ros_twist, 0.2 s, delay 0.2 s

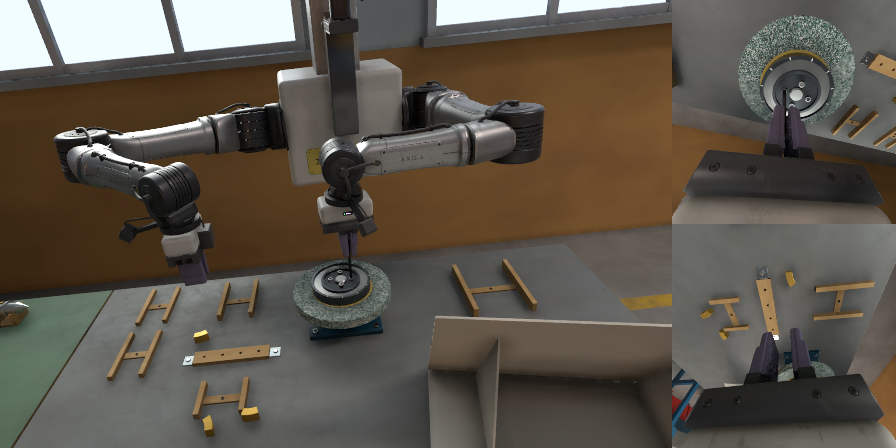R 450 -350 181, 0 0 -100, -100 0 0, 19. L 436 -60 181, -1 0 -100, 4 -100 0, 5. Base. Camera 1127 -141 627, -87 8 -49, 14 99 -9

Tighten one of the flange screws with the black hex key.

right_twist: {linear: {x: 0.000, y: 0.000, z: 0.000}, angular: {x: 0.00, y: 0.00, z: 0.00}}
right_gripper: {position: 0.019}
left_twist: {linear: {x: 0.000, y: 0.000, z: 0.000}, angular: {x: 0.01, y: 0.00, z: -0.50}}
left_gripper: {position: 0.000}
cmd_vel: {linear: {x: 0.000, y: 0.000}, angular: {z: 0.00}}
